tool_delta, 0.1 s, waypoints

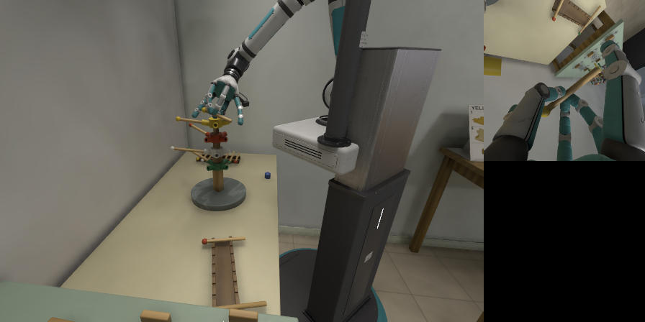R -92 171 779, -32 63 -71, -21 -78 -60, 7, tips 0 -10 145, 89 -29 145, 7 10 145, -6 10 146, -89 -29 145. Base. Camera 576, 0 41 91, 100 0 0

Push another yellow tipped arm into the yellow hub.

R473475450494495538513t500529476i500500500m484477479r515474477l500500500 B500500500
